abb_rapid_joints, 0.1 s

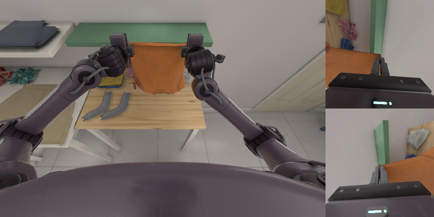R joints 35 27 -45 118 35 -70 -73, 628 -114 427, 96 -1 -28, -28 0 -96, 3. L joints 43 46 -42 121 -15 -66 -17, 630 153 427, 96 -1 -28, 28 0 96, 4. Torso joints 823. Base. Head 0 58. Camera 124 1 719, 53 0 -85, 0 -100 0
T_ROB_R: MoveAbsJ [35.0,27.0,-44.7,117.8,34.8,-69.9,-72.9], vmax, fine, tool0;
T_ROB_R: g_MoveTo 3.4;
T_ROB_L: MoveAbsJ [42.9,45.9,-42.5,120.5,-15.3,-66.2,-17.1], vmax, fine, tool0;
T_ROB_L: g_MoveTo 3.9;
Set_torso [822.9];
Set_base [0.0,0.0,0.0];
Set_head [-0.1,58.0];

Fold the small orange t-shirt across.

T_ROB_R: MoveAbsJ [35.0,22.6,-41.6,111.8,30.0,-66.3,-72.2], vmax, fine, tool0;
T_ROB_R: g_MoveTo 5.8;
T_ROB_L: MoveAbsJ [45.5,44.7,-44.6,114.8,-13.3,-62.6,-18.7], vmax, fine, tool0;
T_ROB_L: g_MoveTo 6.1;
Set_base [-0.1,0.0,0.0];
